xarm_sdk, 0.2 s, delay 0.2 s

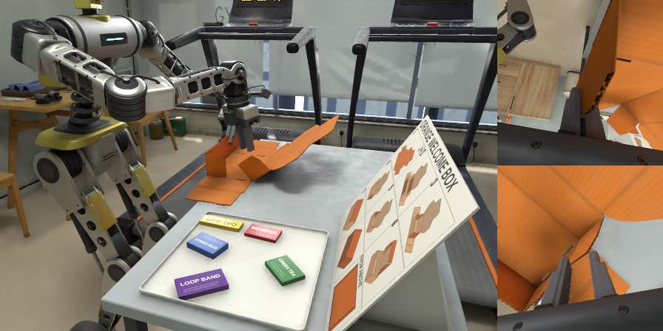R 512 2 877, 15 10 -98, 81 -58 6, 24. L 376 203 815, 3 -73 -68, 100 0 4, 3. Base. Camera 836 -936 1219, -30 88 -38, 95 32 -1
right.set_servo_cartesian([511.8, 2.1, 877.1, 176.3, -9.6, 54.9])
right.set_gripper_position(185)
left.set_servo_cartesian([376.2, 203.2, 814.5, 176.7, 46.7, 87.9])
left.set_gripper_position(20)
base.move(0.0, 0.0, 0.0)

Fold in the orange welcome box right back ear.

right.set_servo_cartesian([517.9, 2.7, 875.8, 172.8, -5.2, 72.0])
left.set_servo_cartesian([376.1, 202.8, 814.3, 177.1, 47.0, 88.0])
left.set_gripper_position(0)
base.move(0.1, 0.1, 0.0)
